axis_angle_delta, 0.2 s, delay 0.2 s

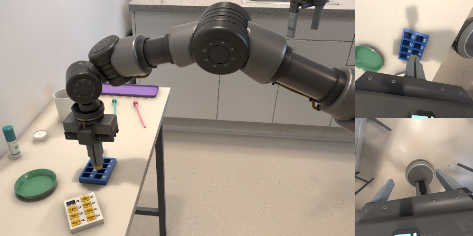R 456 16 258, 0 0 -100, 0 -100 0, 110. L 520 694 55, -1 0 -100, -71 -71 1, 2. Camera -106 934 572, 67 -52 -53, -62 -79 -1

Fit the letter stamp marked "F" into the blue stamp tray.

right position: 0.0 0.0 0.0
left position: 0.4 -0.7 -0.3; rotation: -0.01 0.00 -1.00 2.0; gripper: 0.0
